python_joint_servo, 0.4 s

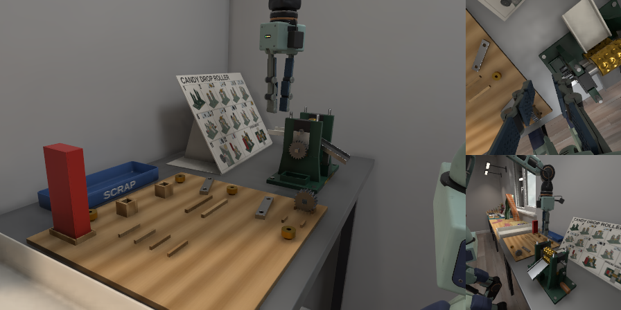R joints 12 20 -19 99 7 62 -11, 451 -217 213, -1 0 -100, -37 -93 0, 32. Torso joints 326. Base. Camera 150 548 312, 47 -84 -28, -87 -49 3
arm.servo_j([0.215, 0.351, -0.323, 1.729, 0.121, 1.091, -0.196])
arm.gripper.move(0.032)
torso.move(0.326)
base.move(0.000, 0.000, 0.000)

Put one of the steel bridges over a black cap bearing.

arm.servo_j([0.048, 0.476, -0.339, 1.695, 0.177, 1.005, 0.291])
arm.gripper.move(0.035)
